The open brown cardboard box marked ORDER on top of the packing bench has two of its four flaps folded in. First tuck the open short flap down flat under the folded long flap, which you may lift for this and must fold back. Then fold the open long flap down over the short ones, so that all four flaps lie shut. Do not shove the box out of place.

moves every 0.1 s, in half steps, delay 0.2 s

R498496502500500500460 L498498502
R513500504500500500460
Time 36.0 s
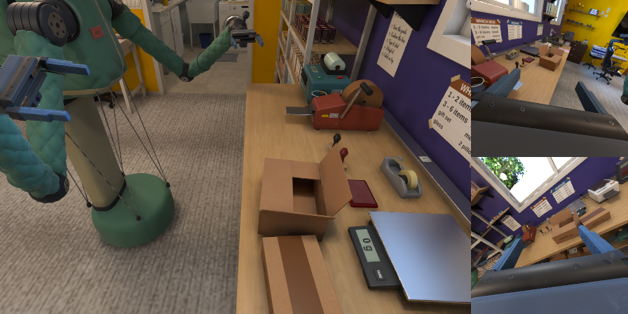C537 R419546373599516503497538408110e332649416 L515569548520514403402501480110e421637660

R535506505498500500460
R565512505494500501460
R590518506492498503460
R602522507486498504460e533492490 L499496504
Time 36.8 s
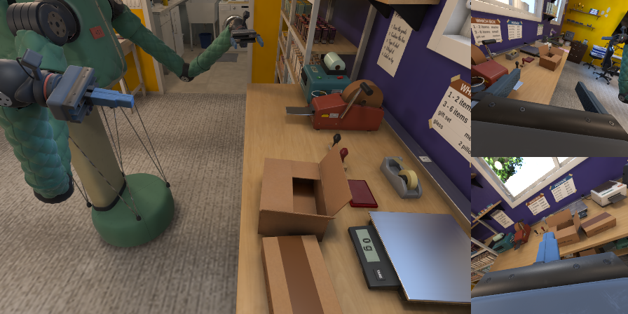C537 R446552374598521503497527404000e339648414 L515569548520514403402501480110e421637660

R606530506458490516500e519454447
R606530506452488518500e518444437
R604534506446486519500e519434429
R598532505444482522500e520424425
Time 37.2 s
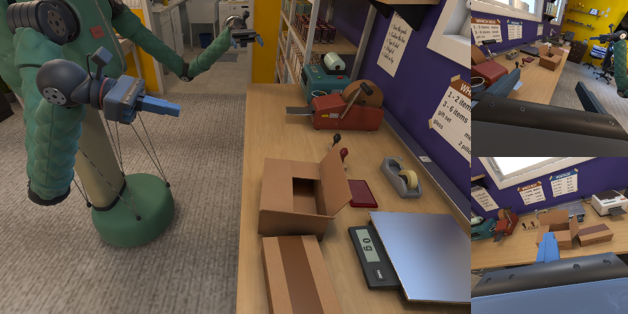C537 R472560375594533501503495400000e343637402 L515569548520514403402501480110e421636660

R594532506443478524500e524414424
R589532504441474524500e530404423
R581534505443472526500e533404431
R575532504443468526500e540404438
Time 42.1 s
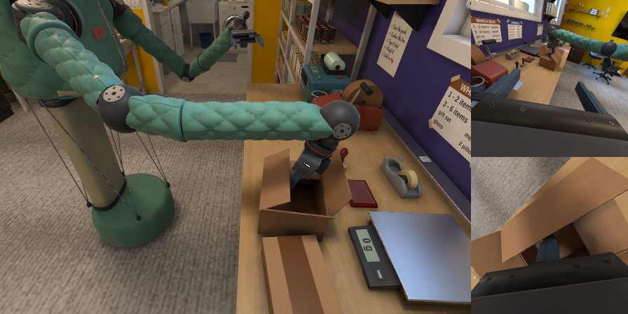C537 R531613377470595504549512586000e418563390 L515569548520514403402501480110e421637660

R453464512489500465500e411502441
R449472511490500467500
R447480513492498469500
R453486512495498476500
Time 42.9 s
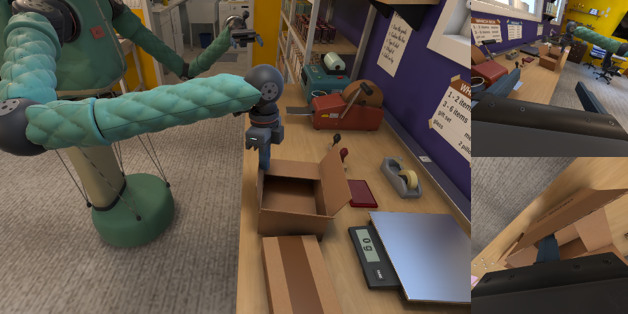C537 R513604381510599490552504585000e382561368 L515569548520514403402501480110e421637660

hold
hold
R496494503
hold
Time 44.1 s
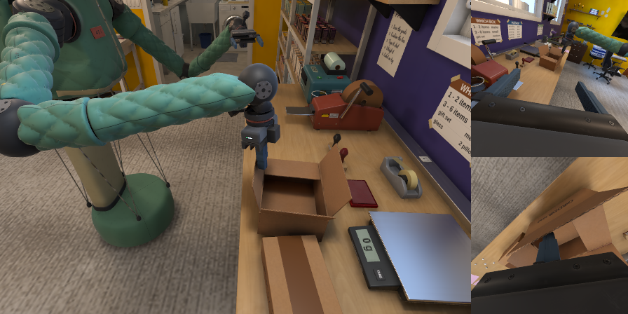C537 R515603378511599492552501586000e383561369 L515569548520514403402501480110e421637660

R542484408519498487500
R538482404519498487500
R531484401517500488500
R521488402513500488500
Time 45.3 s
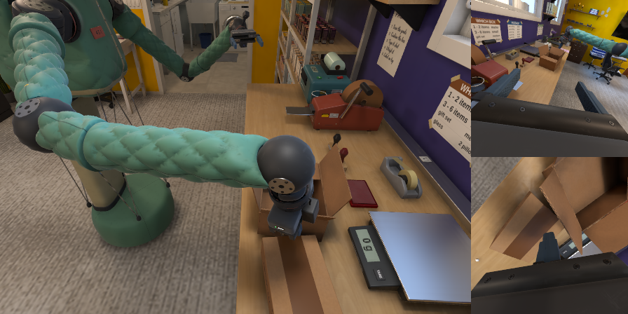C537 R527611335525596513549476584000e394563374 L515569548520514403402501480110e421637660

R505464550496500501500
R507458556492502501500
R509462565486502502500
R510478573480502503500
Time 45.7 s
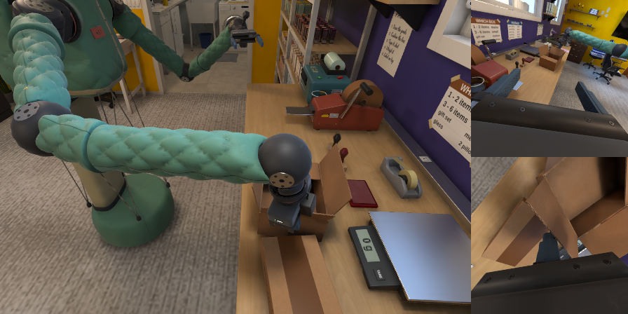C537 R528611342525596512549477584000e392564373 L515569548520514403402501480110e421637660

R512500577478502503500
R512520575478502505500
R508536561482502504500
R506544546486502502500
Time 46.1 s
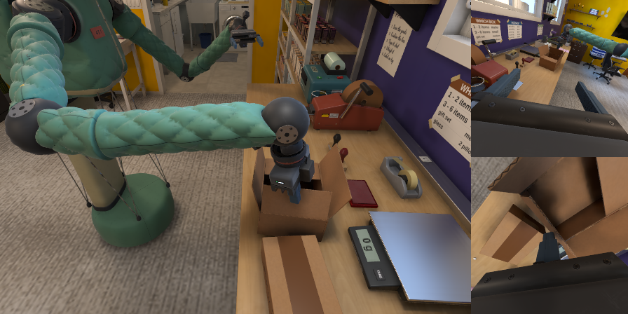C537 R531607357523597499551489585000e391563373 L515569548520514403402501480110e421637660

R501540526492502501500
R498528514496500501500
R497516508
R499510506
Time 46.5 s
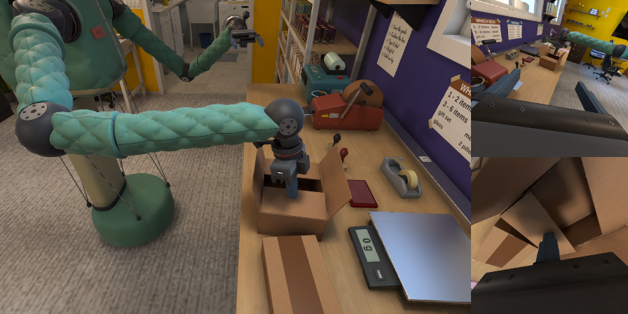C537 R532617366521597488552499585000e393566374 L515569548519514403402501480110e421637660

R499506504
R499508504
hold
hold
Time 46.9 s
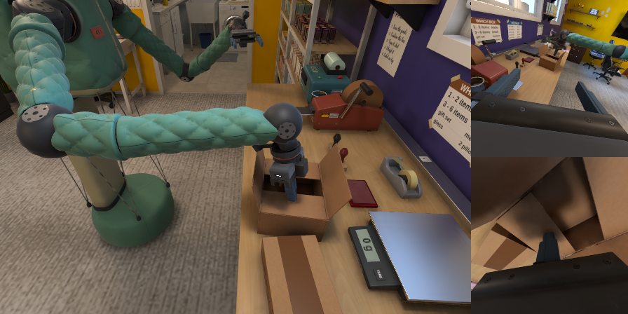C537 R532619367521597487552500585000e393567375 L514569548520514403402501480110e421637660

R493486507500500500500
R485462510497500496500
R470430516497500494500
R453410524495500493500
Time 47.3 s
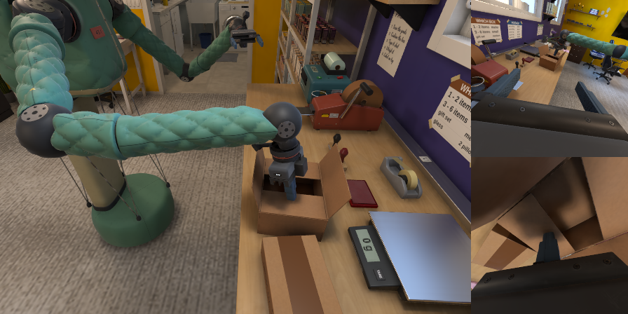C537 R532617368522597487552500585000e392566374 L515570548520514403402501480110e421637660

R440406534495500491500
R432418537495500491500
R426434538495500493500
R426450536495500495500
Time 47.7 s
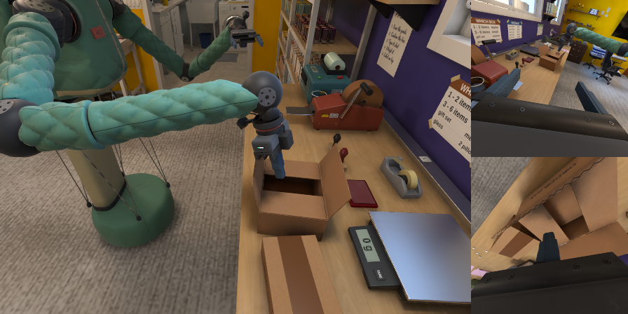C537 R522601373527595483552500585000e383561368 L514569548520514403402501480110e421637660

R425476530
R428504522
R449530513
R473546506
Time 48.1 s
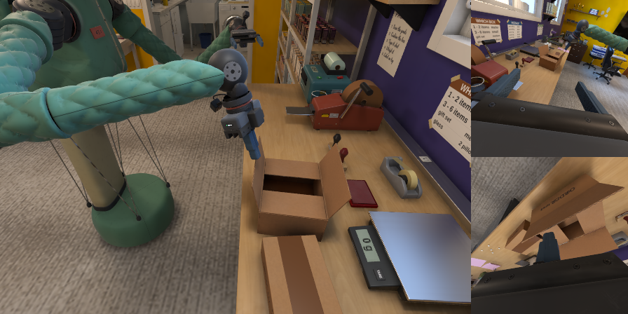C537 R507594379530593480552501585000e368555363 L515569548519514403402501480110e421637660

R496552503
R510548499500500500500
R526522497
R540496495500500498500
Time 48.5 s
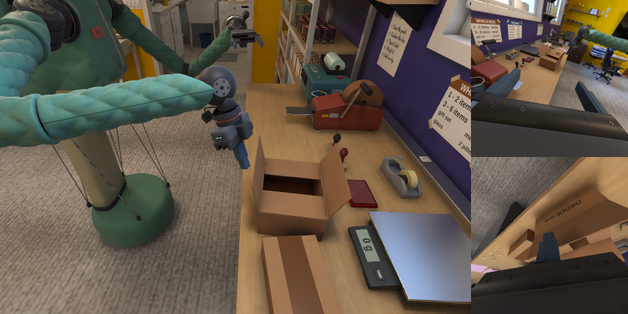C537 R503605380530593481552501585000e363556361 L515569548520514403402501480110e421637660

R554482493
R559484492499500496500
R567502491
R567524489499500496500
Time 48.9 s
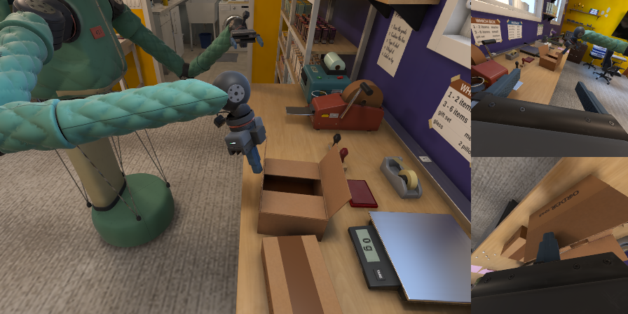C537 R514604378531593481552500585000e372559364 L515569548520514403402501480110e421637660

R557542490497500496500
R540546495497500496500
R524542497
R512532498
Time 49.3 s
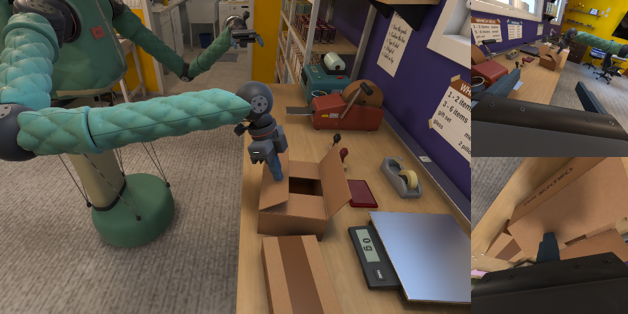C537 R525611376533592481552499585000e380563368 L515569548520514403402501480110e421637660

R504520501 L496496503
R498510502
hold
R498500502
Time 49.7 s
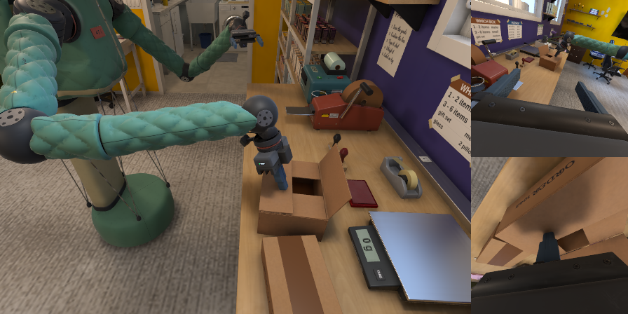C537 R528618375534592480552499585000e383567370 L515569548520514403402501480110e421637660

R498500502
L498498502
R500496502
R509480505501500504500
R519458508499502508500
R540436513498502512500
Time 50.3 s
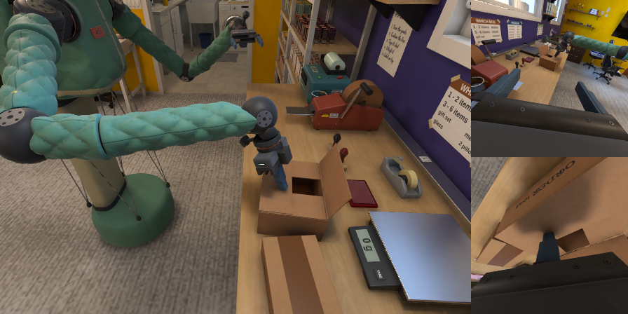C537 R528618375533592480552499585000e384567370 L515569548520514403402501480110e421637660

R557426519498502514500
R572428527498502514500
R578436528496502515500
R585446529496502515500
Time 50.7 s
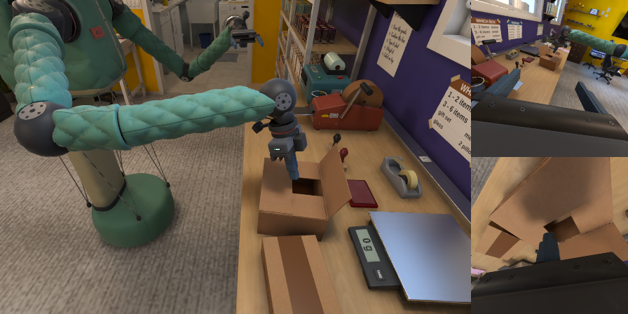C537 R536607377526594479553504585000e396565375 L515569548520514403402501480110e421637660

R588450527498502514500
R589464520497502510500
R588480510497500506500
R583500501
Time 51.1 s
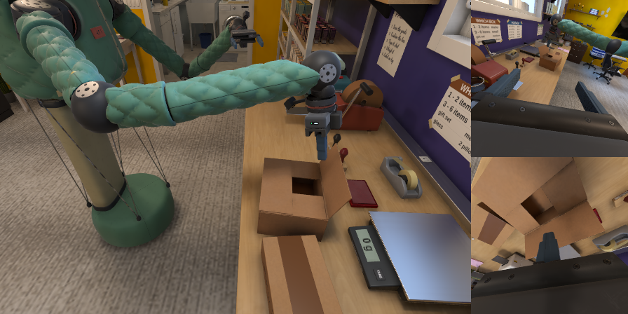C537 R555596382515596478553511584000e419559390 L515569548520514403402501480110e421637660

R566520493 L496496503
R535542493
R512556498
R490550499 L496496501
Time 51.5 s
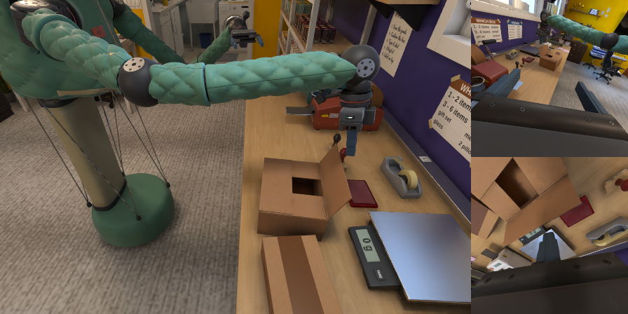C537 R573598382511597478553513584000e440553411 L515569548520514403402501480110e421636660

R480534503
R467504506
R455482512500500498500
R441474512499500494500e458524455 L499498504
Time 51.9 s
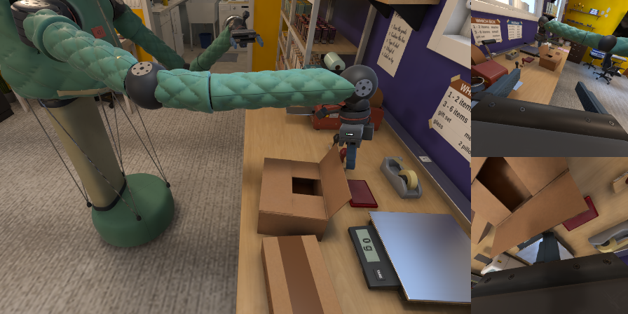C537 R572607382512597477553513584000e436557407 L515569548520514403402501480110e421637660

R433478515499500490500
R427492514502498486500
R425502514504498481500
R427520514506498481500
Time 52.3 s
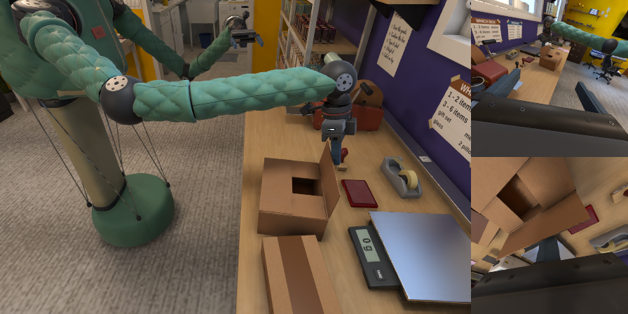C537 R562604385516596476553512584000e425561396 L515569548520514403402501480110e421637660

R433534515508496481500
R449544511506498485500
R467542508505498489500
R481538509505498493500
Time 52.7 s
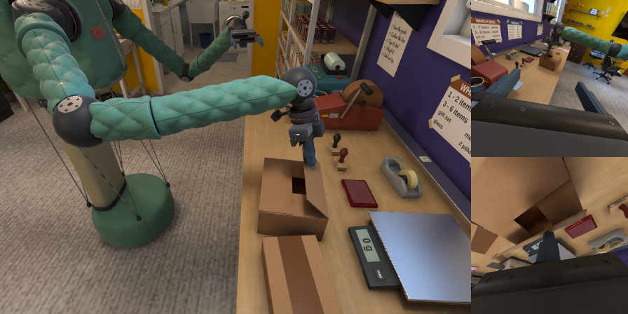C537 R547608387530593479552503585000e405566381 L515569548520514403402501480110e421637660

R488528504 L499498504
R492518501504500499500
R496510501
hold
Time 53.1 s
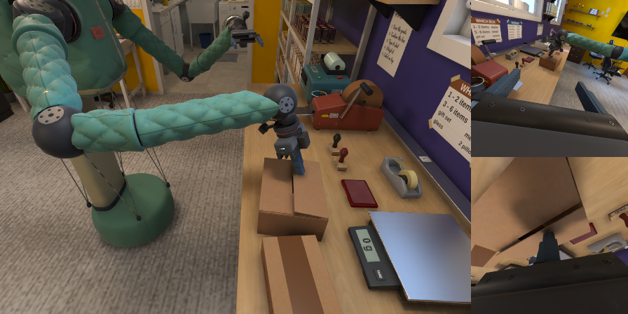C537 R542616388535592482552497586000e397570378 L515569548519514403402501480110e421637660

L498496502
hold
hold
R495480505500500500540
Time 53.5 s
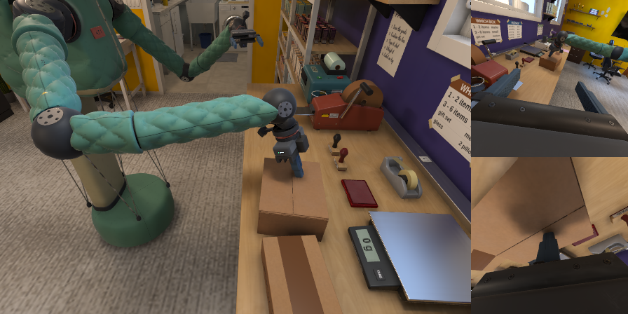C537 R542618388535592483552496586000e397570378 L515569548520514403402501480110e421637660

R491458505500500500540
R485432508500500500540 L496496503
R476414513500500500540
R464408519500500500540
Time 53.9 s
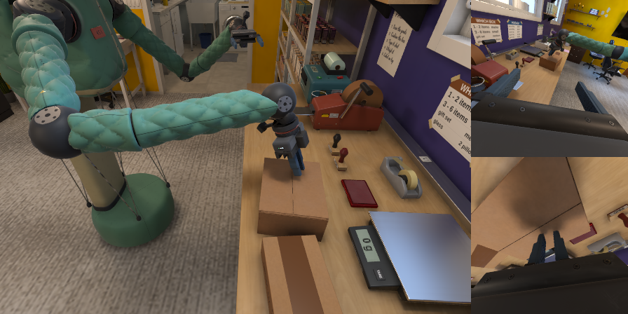C537 R541611388535592483552496586039e396568376 L515569548520514403402501480110e421637660

R457412522498500500540
R453420526500500500532 L498498502
R451426525
R460440521
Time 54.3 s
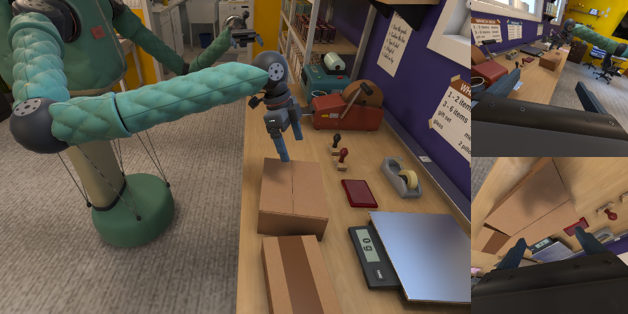C537 R532593393535592483552497586110e391561372 L515569548520514403402501480110e421637660

R470458516
R483478510
hold
hold
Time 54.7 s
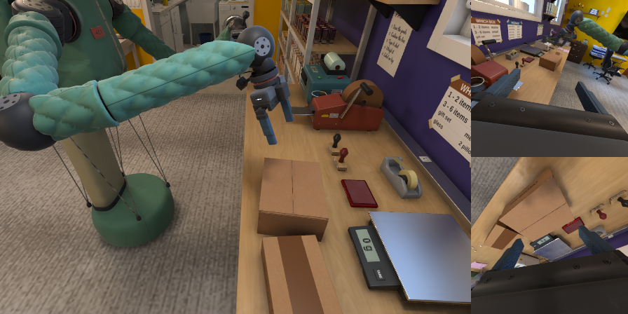C537 R526584396535592483552496586110e387558370 L515569548520514403402501480110e421637660

hold
hold
hold
hold
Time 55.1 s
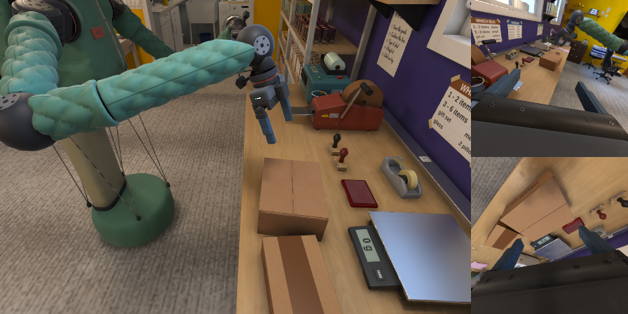C537 R526584396535592483552496586110e387558370 L515569548519514403402501480110e421637660

hold
hold
hold
hold
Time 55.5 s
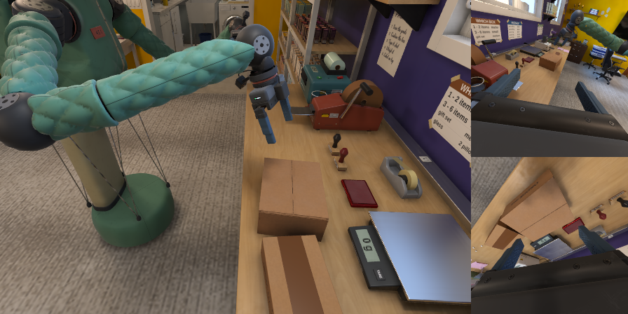C537 R526584396535592483552496586110e387558370 L515569548520514403402501480110e421637660

hold
hold
hold
hold
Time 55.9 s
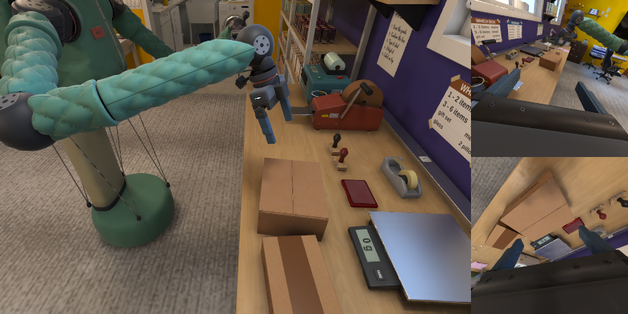C537 R526584396535592483552496586110e387558370 L515569548520514403402501480110e421637660

done
